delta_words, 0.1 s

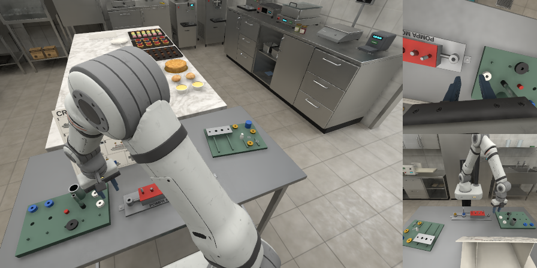R -326 617 364, 0 100 0, -77 0 -64, 38. Base. Camera 715, 0 68 73, 100 0 0

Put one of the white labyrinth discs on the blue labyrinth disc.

R left 10 down 2 near 2 ccw 10
